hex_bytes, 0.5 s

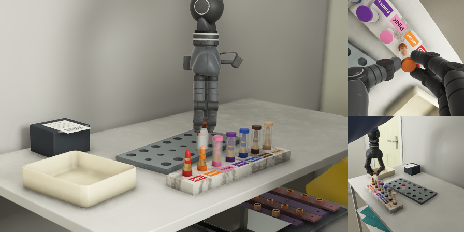R 76 329 1303, 0 100 -10, 2 -10 -100, 12, tips 0 -18 175, 15 17 177, -15 18 177. Camera 472, 1 24 97, 100 -2 0

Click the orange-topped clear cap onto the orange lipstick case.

8007D797E7F67F47FFFFF800800800800800800800800800
